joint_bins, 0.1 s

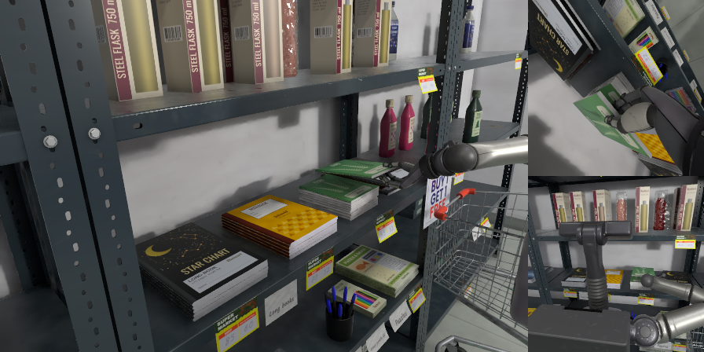R joints 141 74 56 140 49 66 76, 496 -190 133, 98 0 19, 19 -1 -98, 3, tips 13 35 104, 18 50 104, 3 51 104, -11 49 102. Torso joints 594. Base. Camera 29 730 459, 68 -66 -32, -70 -71 -5

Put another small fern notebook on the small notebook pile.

127 125 127 125 137 128 123 0 128 128 128 128 128 128 128 128 128 128 128 128 128 128 128 128
